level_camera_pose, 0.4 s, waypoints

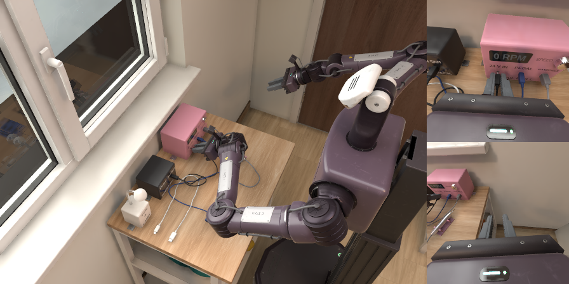R 234 1140 1252, -79 57 24, 29 0 96, 22. L -74 1251 1007, -74 57 36, 44 1 90, 12. Base. Camera 1309, 0 77 64, 100 1 0
R558785563421557524529500596022 L481813502426557536544501590012 B500500500

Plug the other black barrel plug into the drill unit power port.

L479813503426557536544501590000
